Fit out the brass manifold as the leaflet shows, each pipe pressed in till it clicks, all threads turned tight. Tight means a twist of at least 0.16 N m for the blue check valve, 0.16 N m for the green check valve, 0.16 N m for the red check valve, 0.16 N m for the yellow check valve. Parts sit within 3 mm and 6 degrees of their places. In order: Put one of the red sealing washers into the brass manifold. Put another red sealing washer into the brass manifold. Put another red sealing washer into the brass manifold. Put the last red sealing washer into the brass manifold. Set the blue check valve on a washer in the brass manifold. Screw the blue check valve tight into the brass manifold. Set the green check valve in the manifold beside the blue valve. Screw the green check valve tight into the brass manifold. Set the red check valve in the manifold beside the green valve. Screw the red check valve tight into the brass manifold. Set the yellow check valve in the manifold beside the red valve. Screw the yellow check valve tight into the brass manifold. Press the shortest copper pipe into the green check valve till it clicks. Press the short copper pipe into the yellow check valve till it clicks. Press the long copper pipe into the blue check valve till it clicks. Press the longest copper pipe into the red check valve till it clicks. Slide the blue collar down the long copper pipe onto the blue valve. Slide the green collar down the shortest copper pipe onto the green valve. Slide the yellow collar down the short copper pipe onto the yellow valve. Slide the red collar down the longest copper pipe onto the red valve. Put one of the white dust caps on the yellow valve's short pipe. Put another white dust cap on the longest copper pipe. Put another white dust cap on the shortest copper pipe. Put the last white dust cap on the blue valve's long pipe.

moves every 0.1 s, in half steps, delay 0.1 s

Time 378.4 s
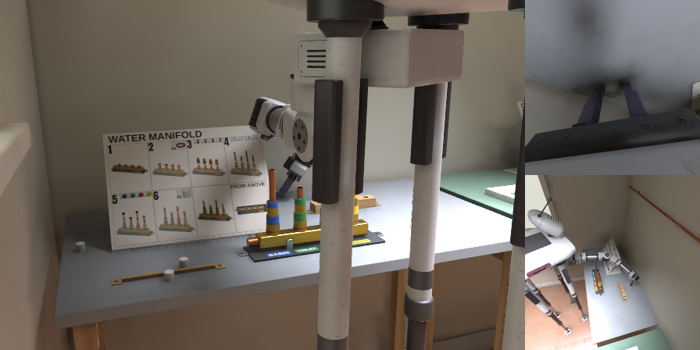C514 R511620647446584510482500402022e502545564

hold
R505486496
R512462490
R521446481500518500500
R529448470500548500500
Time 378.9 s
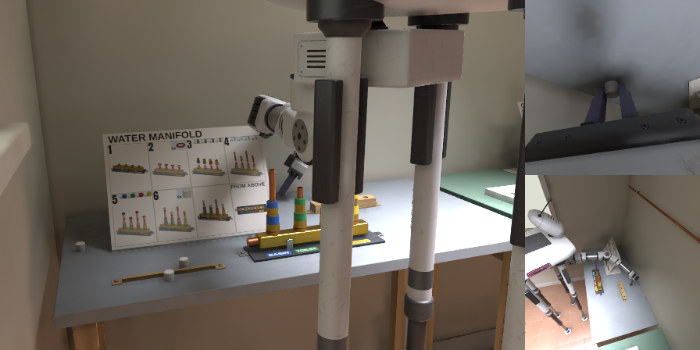C514 R512615645446584510481500402021e499540563

R532456460500574500500
R533458452500590500500
R536458442500598500500
R540458435500602500500
R540460431500604500500
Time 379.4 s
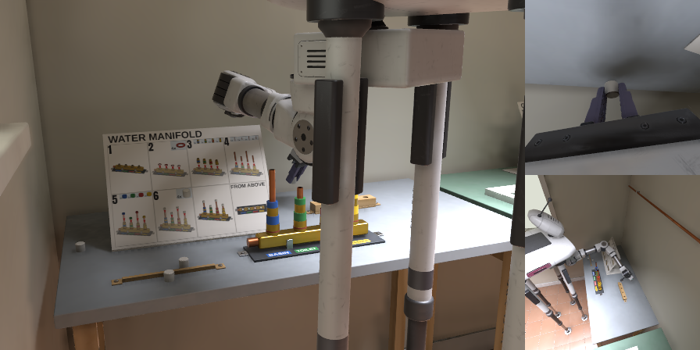C514 R521603633467583544420500440021e474524548

R541462429498606499500e415456412
R540464426498606499500e426460411
R539466428500600500500e439468417
R536466429501594498500
R535468432499590497500
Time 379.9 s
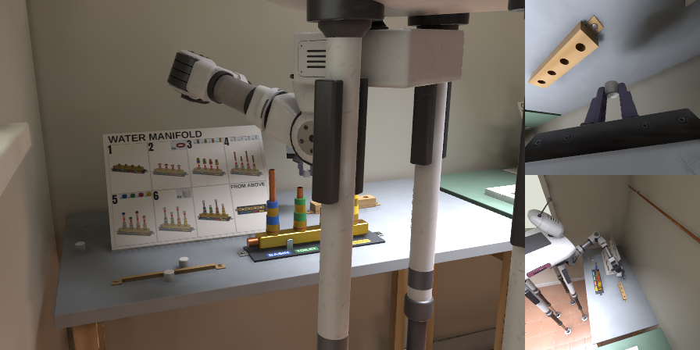C514 R531594614514584553404499528021e456515527

R532468433499588497500e461520449
R530470432500588500500e459556461
R530468428500590500500e464574473
R529466421498594499500
R529464416498600499500
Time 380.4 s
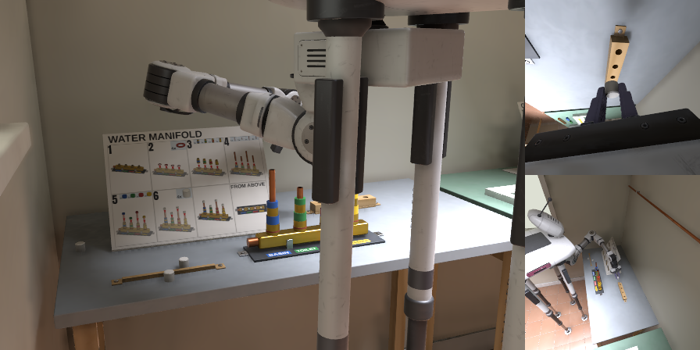C514 R539587597545584530446499584021e448523518

R529462412499604497500
R528462411499606497500
R524464409498606499500
R521464410499606502500
R517464414499604502500
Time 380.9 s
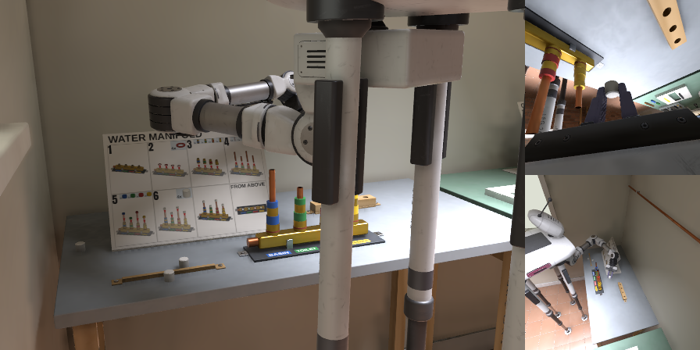C514 R546576572549584477543500590021e451535527

R513468430498588499500
R509476446498568499500
R506486471498538499500
R503494490
hold
